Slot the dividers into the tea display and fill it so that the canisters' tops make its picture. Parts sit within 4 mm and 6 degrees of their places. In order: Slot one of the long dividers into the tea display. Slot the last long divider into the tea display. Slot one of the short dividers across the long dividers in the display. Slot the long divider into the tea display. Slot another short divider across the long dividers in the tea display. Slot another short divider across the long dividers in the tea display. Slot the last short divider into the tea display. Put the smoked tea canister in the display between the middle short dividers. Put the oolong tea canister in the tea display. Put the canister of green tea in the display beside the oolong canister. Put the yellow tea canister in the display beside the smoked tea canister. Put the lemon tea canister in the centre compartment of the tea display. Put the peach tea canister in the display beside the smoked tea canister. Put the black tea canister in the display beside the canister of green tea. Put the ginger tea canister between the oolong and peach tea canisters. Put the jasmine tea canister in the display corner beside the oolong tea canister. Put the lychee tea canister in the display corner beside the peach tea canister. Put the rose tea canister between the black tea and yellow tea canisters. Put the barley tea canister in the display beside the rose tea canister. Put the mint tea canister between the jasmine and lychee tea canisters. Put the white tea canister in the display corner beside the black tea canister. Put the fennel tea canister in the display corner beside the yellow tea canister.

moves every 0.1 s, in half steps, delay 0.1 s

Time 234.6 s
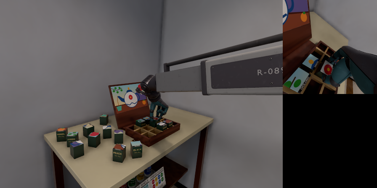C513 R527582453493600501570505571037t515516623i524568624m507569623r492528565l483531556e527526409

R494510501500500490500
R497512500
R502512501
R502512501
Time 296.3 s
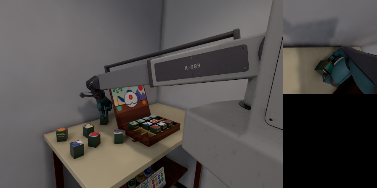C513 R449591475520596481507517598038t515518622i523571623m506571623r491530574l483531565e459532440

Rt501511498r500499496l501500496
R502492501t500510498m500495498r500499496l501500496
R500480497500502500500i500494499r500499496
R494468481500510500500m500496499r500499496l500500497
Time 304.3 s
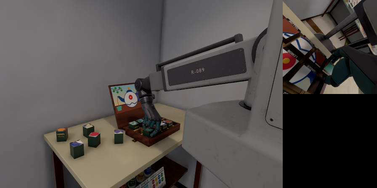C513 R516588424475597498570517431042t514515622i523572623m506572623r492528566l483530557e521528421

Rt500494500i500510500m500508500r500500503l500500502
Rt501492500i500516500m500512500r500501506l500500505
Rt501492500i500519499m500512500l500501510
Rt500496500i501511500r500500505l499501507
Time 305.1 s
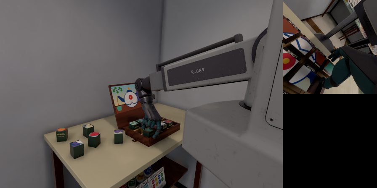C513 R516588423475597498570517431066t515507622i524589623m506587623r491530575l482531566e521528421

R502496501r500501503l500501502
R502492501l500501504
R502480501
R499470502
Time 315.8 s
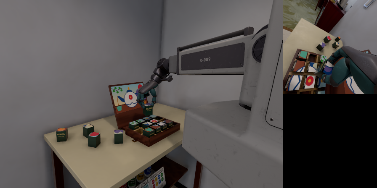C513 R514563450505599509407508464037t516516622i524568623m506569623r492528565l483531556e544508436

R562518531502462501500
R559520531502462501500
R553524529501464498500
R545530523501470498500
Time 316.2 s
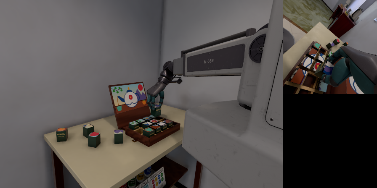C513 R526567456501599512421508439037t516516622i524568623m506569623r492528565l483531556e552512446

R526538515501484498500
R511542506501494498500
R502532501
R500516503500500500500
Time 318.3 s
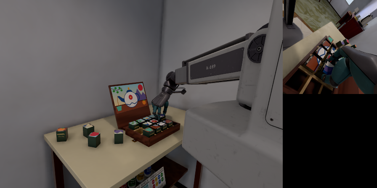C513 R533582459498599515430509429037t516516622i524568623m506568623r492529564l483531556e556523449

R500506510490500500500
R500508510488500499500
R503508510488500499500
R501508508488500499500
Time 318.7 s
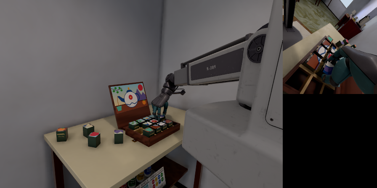C513 R533583460498600507430504429037t516516622i524568623m506568623r492529564l483531556e556526454

R501510506490500500500
R502510504
R502510501
R502510501
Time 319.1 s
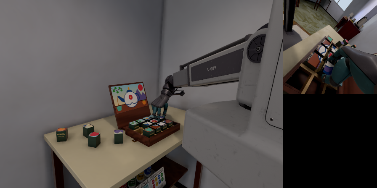C513 R533585461498600502430500429037t516516622i524568623m506568623r492529564l483531556e556529458

R500508503
hold
hold
R500500503t500512498
hold
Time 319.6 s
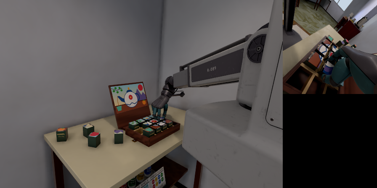C513 R533586461498600502430500429037t516516622i524568623m507568622r492529564l483531556e556530459

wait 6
R502500501500500500500t500511498i499493498m500496499
Rt500505500i499497500m500498500r500500499
R500502500t500499500i500501500m500501500r500500501
Rr499500500
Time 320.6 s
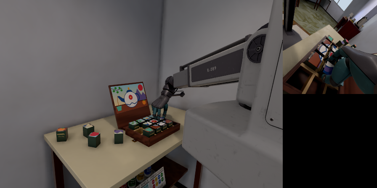C513 R533586461498600502430500429038t516515622i524569624m507568623r492529564l483531556e556530459

Ri500501500r500500499
Rt500500499m500502501r500500499
Rt500499500i500502500m500504501
Rt500495500i500507500m500510501r500500502l500500502
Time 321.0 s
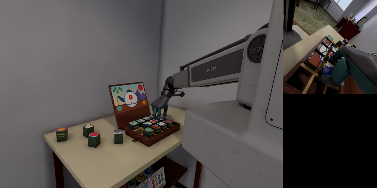C513 R533586461498600502430500429040t516514622i524569624m506568622r492529565l483531556e556530458

Rt499492499i500512499m500517500r500500505l500500506
R499502502t499491499i500514499m500523500r499502509l499501510
Ri500519499m500527500l499501507
Rt500498501i499519499m500528500r499502506
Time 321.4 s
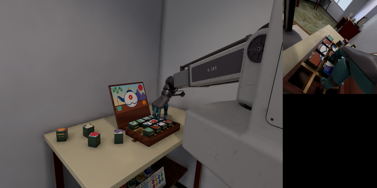C513 R534586461498600502430500429055t515505621i524576623m506574621r492530572l483531563e556530459

Rt500501501i499519498m500527500l500501502
R492508494501500498500t500502500i500518497m500527499r500501503l500501505
Rt500503500i500517497m500527499l500501505
R490506493i500518497m500528499r500500502
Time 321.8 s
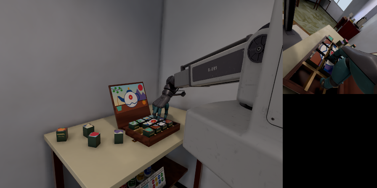C513 R535586462497600502430500429061t515505622i523582624m506581621r491531577l482532568e557530459

R489504492i500518496m500529499
R487502490t500501500i500519496m501529499
R487498490m501530499l500500501
R487490490i501519496m501531499
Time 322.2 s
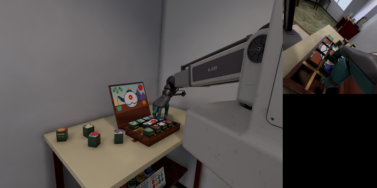C513 R535586462498600502429500429061t515508622i523584623m506583621r491531579l482532570e557529459

R486478489i501519496m501531498
R476468479500494500500i501519496m500531497
R461464469500486500500i501519495m500530496
R445472457497476500500i501518496m501530496
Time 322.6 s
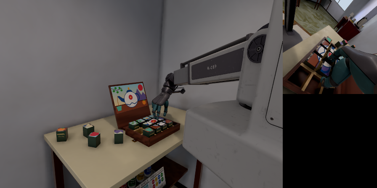C513 R532581460498600503431500427075t515508622i523595622m506600623r491531579l482532570e556526458

R439484455498468499500i500492502m500487501
R433490453498464499500i500485504m500476503
R433494453498464499500m500476503
R433496453497466500500
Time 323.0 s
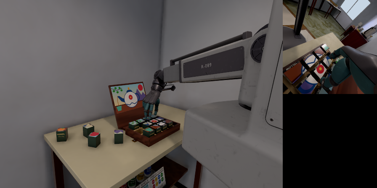C513 R519577450499600502450501414071t515508622i524592622m507596623r491531579l482532570e541522453

R433498453497466500500i500497500m500495500
R433498453499464502500
R433500453500464500500
R431500451498466499500
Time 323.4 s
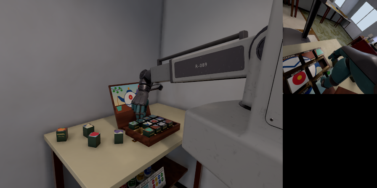C513 R505577440499600501473501404064t515508622i524587623m507588623r491531579l482532570e523522447

R431500451498466499500
R433500453497466500500
R434500451497464500500
R439502455500468500500
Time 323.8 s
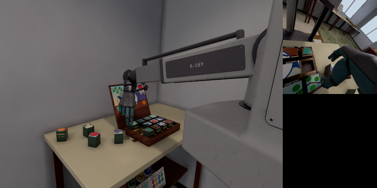C513 R490577430500600500499500400064t515508622i524587623m507587623r491531579l482532570e504522439

R446504462500472500500
R460510473500480500500
R476518482499486502500
R490518493
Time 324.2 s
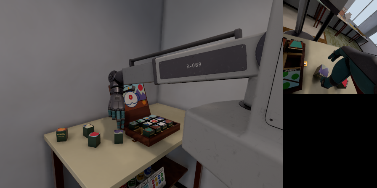C513 R480579422500600501517501401064t515508622i524587623m507588623r491531579l482532570e489523431

R497512500
hold
R502502501
hold
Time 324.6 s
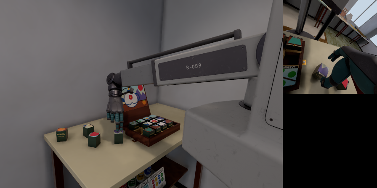C513 R479581421500600500519500402064t515508622i524587623m507588623r491531579l482532570e487526430

hold
R500510500t500498500i500497500m500499500
R500520500t500502500i500494500m500496500
R500526500t500503500i500493500m500495500
R500528500500502500500t500504500i500493500m500495500
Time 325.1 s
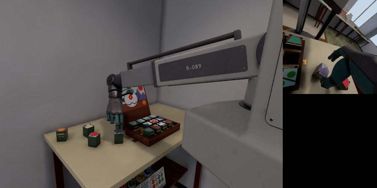C513 R479583421500600500519500402063t515507622i524585623m507586623r491531579l482532570e487528430

R500526500t500504500i500494500m500495500
R502522501i500494500m500495500
R502516501t500503500i500495500m500495500
R500512503t500504500i500496500m500495500
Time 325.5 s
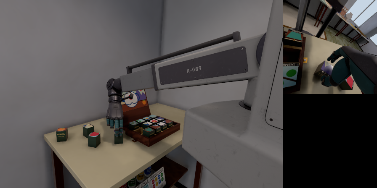C513 R479589421500600500518500402051t515512622i524577623m507580623r491531579l482532570e487532430

Rt500504500i500496500m500495500
Rt500504500i500496500m500495500
Rt500504500m500495500
Rt500504500i500496500m500495500
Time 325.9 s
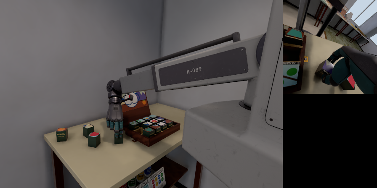C513 R479590421500600500518500402042t515516622i524571623m507574623r491531579l482532570e487534430

Rt500499500i500501500m500495500
Rt500503499i499500500m500499499
Rt500509498i499498500m500498499r500500498l501500499
Rt501515497i499495499m500496498r500499496l501499496
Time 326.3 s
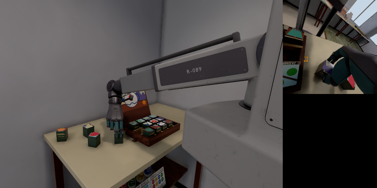C513 R479590421500600500518500402040t515516623i524571623m507570623r491531579l482532570e487534430

Ri500494499m499494498l502499496
Rt501513498i500492499m499492498r500499496l502499496
Rr500499496l502500496
Rr500499496l501499496
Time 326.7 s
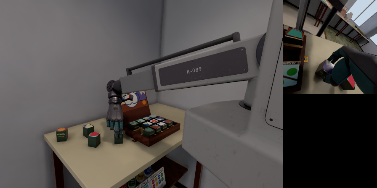C513 R479590421500600500518500402037t515518622i524570623m506571623r492530575l483531566e487534430

R502498501i499494499r500499496l501499496
R502490501m500494498r500499496l500499496
R502478501t500512498i499495499r500499496
R502456501r500499496l500500498
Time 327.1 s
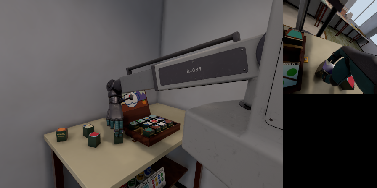C513 R479589421500600500518500402037t515518622i523570623m506570623r492529570l484530560e487533430

R503436502m500495499r500499496l500501498
R510422507500508500500r500500496
R516422515500518500500r500500496l500501499
R526440522500530500500t501511498
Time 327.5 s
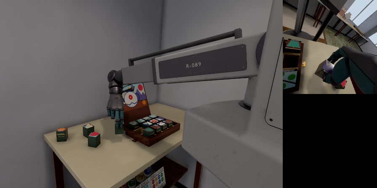C513 R480575422500600501514501401037t515518622i523570623m506571623r492528567l483531557e489523430

R531464528500536500500m500494498r500500497
R535482531502540501500
R533488529502540501500
R534490528502540501500
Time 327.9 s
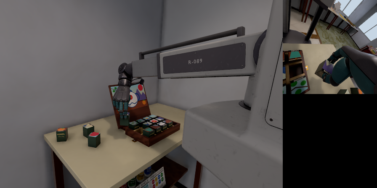C513 R486568427499600502488501401037t515518622i523570623m507571623r492528565l483531557e500515435

R536490529502540501500
R536492529502540501500
R536494529502540501500
R536494529503540500500
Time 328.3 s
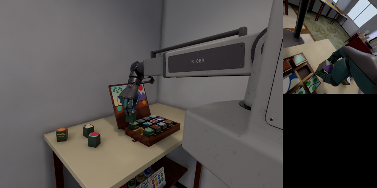C513 R493567433499600503459502409037t515518622i523570623m507570623r492528565l483531557e513513438

R536496529503540500500
R533496529503540500500
R533498529503540500500
R536498529503540500500
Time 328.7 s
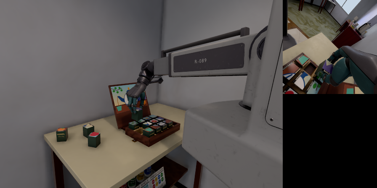C513 R500566439500600504435503424037t515518622i523570623m507570623r492528565l483531557e526512438

R536498529503540500500
R534498528503540500500
R533498529503540500500
R535498531503538500500
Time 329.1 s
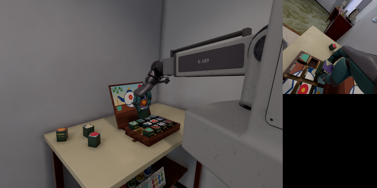C513 R508566445502600505415504447037t515518622i523570623m507570623r492528565l483531557e537511437

R535500531503540500500
R534500528504540498500
R534500528504540498500
R533500529501538498500
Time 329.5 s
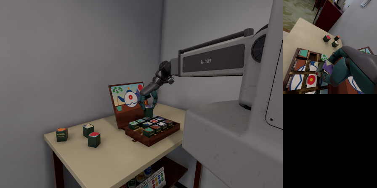C513 R515566450504600507404506473037t515518622i523570623m507570623r492528565l483531557e546511435

R533500529501540498500
R533500529501540498500
R533500529502540497500
R535502531502540497500
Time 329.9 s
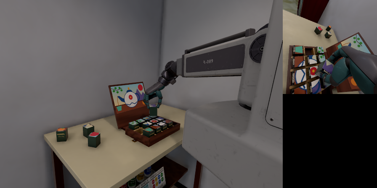C513 R522566456506600506400506502037t515518622i523570623m507570623r492528565l483531557e553511433

R533502529502540497500
R533502529502540497500
R533502529501540498500
R533504529501540498500
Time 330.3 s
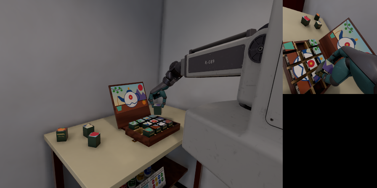C513 R529566462510599504405508531037t515518622i523570623m507570623r492528565l483531557e557511431

R535504531502540497500
R535506531501540496500
R533510529500538497500
R528518526501534498500
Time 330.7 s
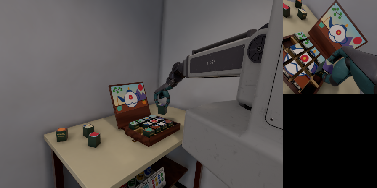C513 R536567468512599501418509557037t515518622i523570623m507570623r492528565l483531557e560511431

R523526520502528497500
R513538512500516497500
R505542506
R502534501
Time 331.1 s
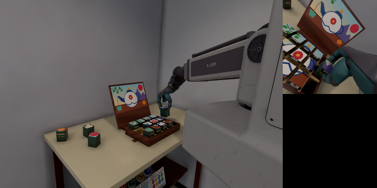C513 R540574472513599499429510570037t515518622i523570623m507570623r492528565l483531557e561515431

R500518500
R500508500
R499504502
hold
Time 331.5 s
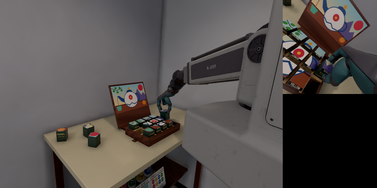C513 R541577472513599499429510570037t515518622i523570623m507570623r492528565l483531557e561519431

hold
hold
R502502501503502500500
R504506501503504500500
R506508502
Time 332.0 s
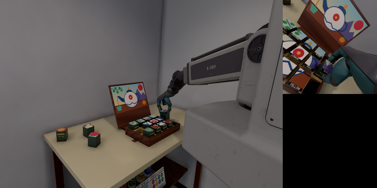C513 R541578472513599501429509570037t515518622i523570623m507570623r492528565l483531557e561520431

R503510502
R500508503
R496506502
R496506502
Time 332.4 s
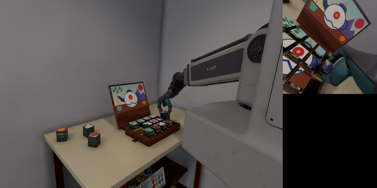C513 R541580472513599501430509571037t515518622i523570623m507570623r492528565l483531557e562521431

R499508502
R503510500500500503500
R507510500502500507500
R509508502500500510500
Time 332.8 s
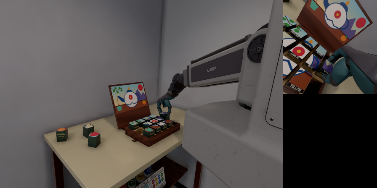C513 R541582472512599501430508571037t515518622i523570623m507570623r492528565l483531557e562523431

R508508503500500510500
R508510503500500510500t502511498r500501498l501500500
R506512502499500512500
R506512502499500512500
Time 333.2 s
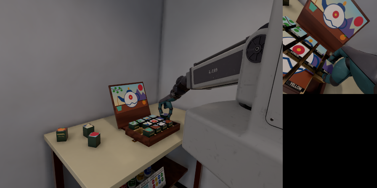C513 R542584472505600501429502571037t516518622i523570623m507570623r492529564l483531556e566525431

R503510502
R500510500
R500512500
R500512500
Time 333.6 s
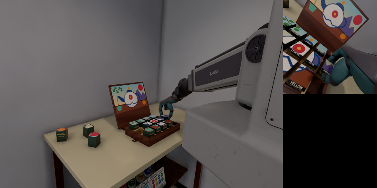C513 R542586472500600501429500571037t516518622i523570623m507570623r492529564l483531556e568528431

hold
R500502503
Rt500511498i500495499
hold
R500500503
hold
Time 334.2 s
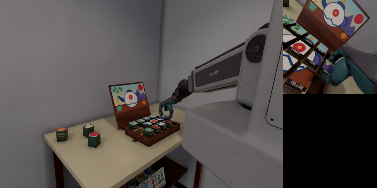C513 R543587472501600501429500571037t516518622i524570623m507570623r492529564l483531556e568529431

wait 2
Rt499509499i500496500m500496499
R500502500t500503500i500498500m500499500r500500499
Rt500499500i500501500m500501500r500500501
Rr499500500
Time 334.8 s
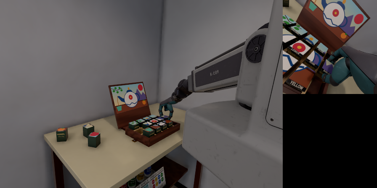C513 R543587472501600501429500571038t516517622i524570623m507570623r492529564l483531556e568529431

Rt500499500i500501500m500501500r500500499
Ri500501500m500501500r500500499
Rt500497500i500503500m500503500
Rt500495500i500508500m500508500r500500503l500500502
Rt500493500i500511500m500512500l499500505
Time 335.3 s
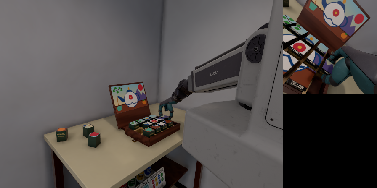C513 R543587472501600501429500571043t516515622i524573623m507573623r493529565l483531556e568529431

Rt499491500i500512500m500513500r499501509l499501510
Rt499495500i500509500l499500506
Rt499498500l500500506
Rr500501503l500500505
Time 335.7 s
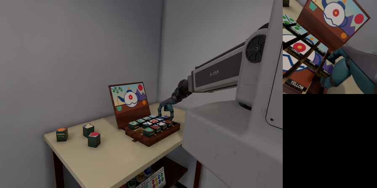C513 R543587472501600501429500571065t515507623i524586623m507587623r492530573l482531564e568529431

Rr500502504l500501506
R500498503t500501499r500501503l500502504
R500494503l500501502
R499492502l500501501
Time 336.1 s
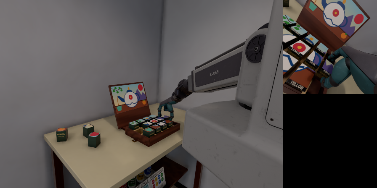C513 R543587472501600501429500571065t515508622i524588623m507588623r492531578l482532570e568529431

R500484500
R498474499
R476468489500498500500
R450470477500496500500
